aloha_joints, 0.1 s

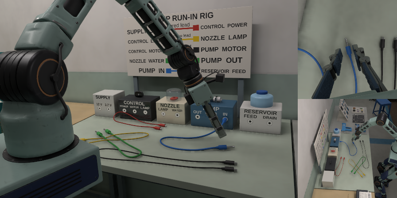R joints -20 43 -28 107 -2 17 51, 588 -103 76, 29 -32 -90, -74 -68 0, 30. Torso joints 368. Base. Camera -185 -524 416, 70 67 -25, 68 -73 -6
[-0.354, 0.748, -0.488, 1.864, -0.036, 0.295, 0.893, 0.22, 0.368, 0.000, 0.000, 0.000]

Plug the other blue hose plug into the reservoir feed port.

[-0.350, 0.757, -0.484, 1.862, -0.034, 0.287, 0.893, 0.22, 0.368, 0.000, 0.000, 0.000]
